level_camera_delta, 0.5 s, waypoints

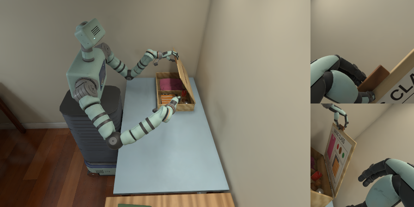R 144 775 790, 31 81 50, 42 -58 69, 48, tips 12 9 104, 18 69 105, 4 69 106. L 171 701 1203, 79 62 4, -62 79 -3, 13, tips 13 -27 104, 18 -52 105, 4 -53 105. Base. Camera 1042, 1 70 72, 100 -2 0

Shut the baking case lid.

R500500500500500500501t500500500i500499500m500499500 L458528497500500494503t500501501i500499501m500500500 B500500500
